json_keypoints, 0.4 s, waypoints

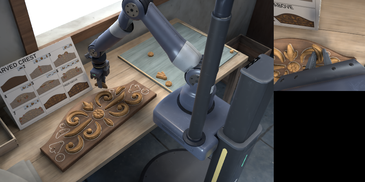R 512 181 82, 0 0 -100, 40 -91 0, 24. Base. Camera -435 801 1136, 53 -48 -70, -67 -74 0
{"arm": {"points": [512.0, 182.0, 202.0, 502.8, 201.4, 81.9, 520.4, 161.6, 82.0]}, "base": [0.0, 0.0, 0.000]}

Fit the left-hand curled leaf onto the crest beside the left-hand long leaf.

{"arm": {"points": [472.7, 296.2, 202.4, 464.4, 303.1, 82.5, 479.5, 289.3, 82.4]}, "base": [0.1, -0.2, 0.000]}
